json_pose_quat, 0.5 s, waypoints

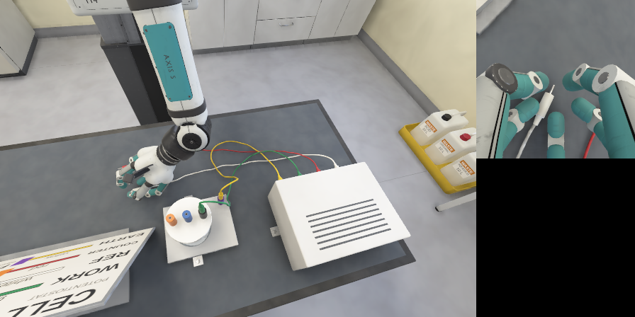R 565 -43 891, 5 -72 -69, -96 16 -23, 33, tips 0 -25 147, 24 -8 147, 15 20 147, -14 20 146, -24 -8 147. Base. Camera 853 133 1444, -48 18 -86, 25 97 6
{"arm": {"position": [0.565, -0.043, 0.891], "rotation": [0.219, 0.562, -0.729, 0.325], "gripper": 0.033, "thumb": [0.000, -0.025, 0.147], "index": [0.024, -0.008, 0.147], "middle": [0.015, 0.020, 0.147], "ring": [-0.014, 0.020, 0.146], "little": [-0.024, -0.008, 0.147]}, "base": [0.000, 0.000, 0.000]}

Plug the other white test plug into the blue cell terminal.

{"arm": {"position": [0.563, -0.042, 0.876], "rotation": [0.219, 0.565, -0.726, 0.326], "gripper": 0.026, "thumb": [0.000, -0.019, 0.147], "index": [0.019, -0.006, 0.147], "middle": [0.012, 0.016, 0.147], "ring": [-0.012, 0.016, 0.147], "little": [-0.018, -0.006, 0.147]}}
